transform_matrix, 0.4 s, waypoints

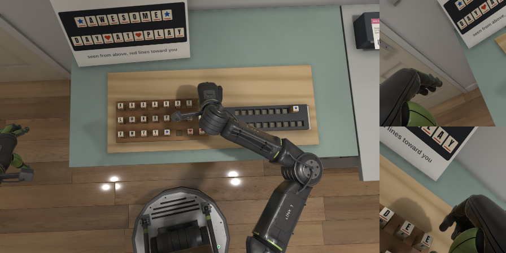R 554 -214 90, -1 0 -100, 99 -17 -1, 19, tips 15 23 124, 15 71 126, 7 43 74, -10 41 66, -21 39 60. L 481 313 244, 0 0 -100, -100 0 0, 96, tips 15 12 123, 21 -106 124, 4 -106 125, -13 -107 122, -28 -104 102. Base. Camera 329 -125 1060, 15 -3 -99, -20 -98 -1
right matrix: 0.167 0.986 -0.014 0.554 0.986 -0.167 -0.001 -0.214 -0.003 -0.013 -1.000 0.090; gripper: 0.019; thumb: 0.015 0.023 0.124; index: 0.015 0.071 0.126; middle: 0.007 0.043 0.074; ring: -0.010 0.041 0.066; little: -0.021 0.039 0.060
left matrix: 0.001 -1.000 -0.002 0.481 -1.000 -0.001 0.000 0.313 0.000 0.002 -1.000 0.244; gripper: 0.096; thumb: 0.015 0.012 0.123; index: 0.021 -0.106 0.124; middle: 0.004 -0.106 0.125; ring: -0.013 -0.107 0.122; little: -0.028 -0.104 0.102
base: 0.000 0.000 0.000

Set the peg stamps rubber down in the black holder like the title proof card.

right matrix: 0.166 0.986 -0.012 0.556 0.986 -0.166 0.001 -0.202 -0.001 -0.012 -1.000 0.079; index: 0.015 0.072 0.125; ring: -0.010 0.041 0.065
left matrix: 0.000 -1.000 -0.002 0.481 -1.000 0.000 0.000 0.313 0.000 0.002 -1.000 0.244
